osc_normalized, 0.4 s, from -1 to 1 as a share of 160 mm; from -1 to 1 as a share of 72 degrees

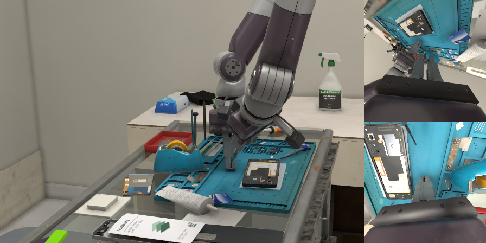R 470 125 21, -2 9 -100, 96 29 1, 2. L 405 272 124, 39 -64 -67, 58 73 -36, 14. Base. Camera 121 1414 486, 33 -91 -26, -94 -33 -3

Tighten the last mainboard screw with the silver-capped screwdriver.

[0.003, -0.001, 0.000, -0.002, 0.002, 0.000, 0.88, 0.018, -0.199, -0.142, 0.030, -0.115, -0.089, 1.00, 0.000, 0.000, 0.000]
